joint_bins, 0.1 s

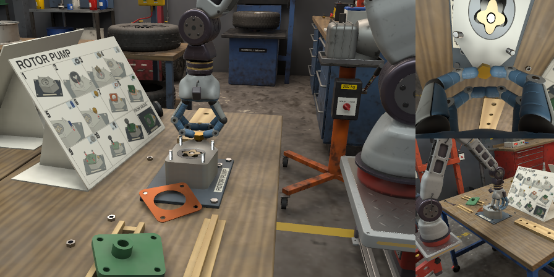R joints 9 21 124 0 34 -17, 738 -66 70, 1 0 -100, 99 15 1, 18, tips 18 -17 130, 18 17 130, -18 6 124, -18 -6 124. Torso joints 344. Base. Camera 554 849 405, 16 -92 -34, -98 -18 1

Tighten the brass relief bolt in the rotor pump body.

128 127 130 128 128 173 5 128 128 128 128 128 129 128 129 130 128 127 130 128 128 128 128
